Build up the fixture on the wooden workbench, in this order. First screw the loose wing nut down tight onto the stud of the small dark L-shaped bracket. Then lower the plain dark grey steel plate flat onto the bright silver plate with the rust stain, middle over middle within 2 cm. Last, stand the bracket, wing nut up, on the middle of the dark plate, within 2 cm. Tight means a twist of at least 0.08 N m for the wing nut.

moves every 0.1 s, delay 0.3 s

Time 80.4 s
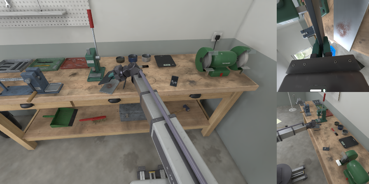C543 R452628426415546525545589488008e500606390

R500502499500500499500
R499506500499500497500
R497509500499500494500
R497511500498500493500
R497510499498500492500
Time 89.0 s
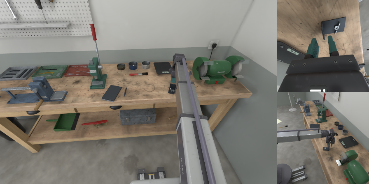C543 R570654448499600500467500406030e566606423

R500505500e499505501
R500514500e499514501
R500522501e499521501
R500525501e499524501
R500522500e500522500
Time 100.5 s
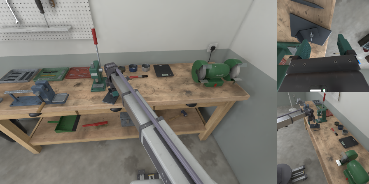C543 R457654416500600500533500405080e469606394

hold
hold
hold
hold
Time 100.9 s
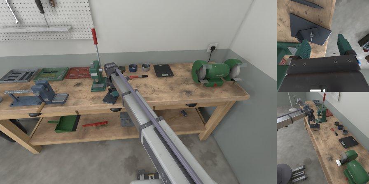C543 R457654416500600500533500405080e469606394

done
